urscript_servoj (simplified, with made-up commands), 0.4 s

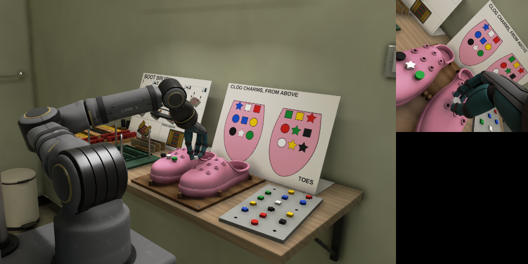R joints -90 86 -106 117 97 70 -31, 481 156 105, 0 0 -100, 100 0 0, 11, tips 12 25 105, 20 48 106, 5 50 105. Torso joints 531. Base. Camera -238 -530 420, 71 67 -24, 69 -72 3
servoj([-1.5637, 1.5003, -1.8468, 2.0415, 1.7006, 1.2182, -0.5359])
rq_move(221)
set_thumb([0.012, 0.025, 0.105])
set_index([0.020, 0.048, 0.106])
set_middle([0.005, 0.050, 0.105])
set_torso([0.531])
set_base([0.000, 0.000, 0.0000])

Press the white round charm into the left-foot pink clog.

servoj([-1.5703, 1.5141, -1.8144, 2.0561, 1.7288, 1.1959, -0.5444])
rq_move(255)
set_thumb([0.013, 0.034, 0.103])
set_index([0.019, 0.043, 0.104])
set_middle([0.006, 0.047, 0.104])
